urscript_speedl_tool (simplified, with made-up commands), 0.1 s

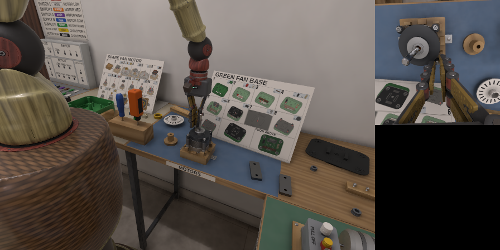R 44 368 691, 0 100 0, -90 0 43, 8. Base. Camera 484, 1 48 88, 100 -3 0

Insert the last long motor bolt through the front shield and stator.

speedl(in_tool([0.000, 0.000, 0.000, -0.03, -0.07, 0.00]), a=5)
rq_move(211)
set_base([0.000, 0.000, 0.00])
